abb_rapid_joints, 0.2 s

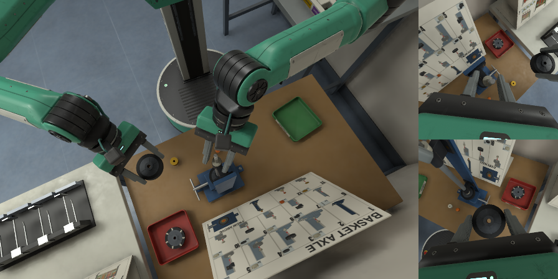R joints 69 63 -67 116 -105 66 13, 601 -264 268, 43 32 -85, 62 -79 1, 65. L joints 84 13 -79 90 -113 71 32, 657 -107 315, 39 -38 -84, -70 -71 0, 37. Torso joints 627. Base. Camera 757 -125 812, -30 4 -95, 34 94 -7
T_ROB_R: MoveAbsJ [68.9,63.2,-67.4,115.6,-104.9,65.8,12.8], vmax, fine, tool0;
T_ROB_R: g_MoveTo 64.8;
T_ROB_L: MoveAbsJ [84.3,13.4,-78.8,90.1,-113.0,71.4,32.3], vmax, fine, tool0;
T_ROB_L: g_MoveTo 37.4;
Set_torso [626.6];
Set_base [0.0,0.0,0.0];

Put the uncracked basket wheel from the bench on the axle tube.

T_ROB_R: MoveAbsJ [74.7,60.2,-65.7,115.3,-102.5,72.3,17.2], vmax, fine, tool0;
T_ROB_R: g_MoveTo 54.2;
T_ROB_L: MoveAbsJ [84.2,13.7,-78.9,90.7,-113.1,71.4,32.6], vmax, fine, tool0;
Set_torso [627.6];
